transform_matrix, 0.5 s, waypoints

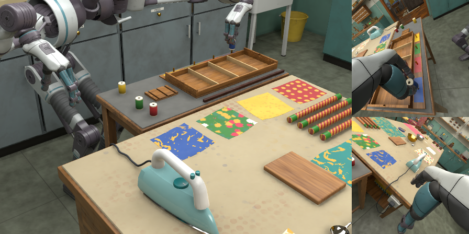R 603 -574 188, 0 0 -100, 100 0 0, 119, tips 21 -14 152, 30 130 154, 6 130 155. L 658 392 85, -3 2 -100, -9 100 2, 18, tips 22 -37 153, 30 -76 154, 6 -76 155. Base. Camera 1597 -1317 808, -51 69 -51, 80 60 0
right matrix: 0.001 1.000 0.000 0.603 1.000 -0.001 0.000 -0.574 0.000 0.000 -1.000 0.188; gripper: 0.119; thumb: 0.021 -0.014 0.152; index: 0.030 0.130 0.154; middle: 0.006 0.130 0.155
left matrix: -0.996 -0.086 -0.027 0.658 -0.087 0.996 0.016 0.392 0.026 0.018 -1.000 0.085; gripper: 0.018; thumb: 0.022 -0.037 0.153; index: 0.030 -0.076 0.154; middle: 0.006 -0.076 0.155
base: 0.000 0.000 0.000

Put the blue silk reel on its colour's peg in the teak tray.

left matrix: -0.996 -0.085 -0.024 0.658 -0.086 0.996 0.019 0.392 0.022 0.021 -1.000 0.076; gripper: 0.003; thumb: 0.021 -0.045 0.152; index: 0.030 -0.073 0.153; middle: 0.006 -0.071 0.153
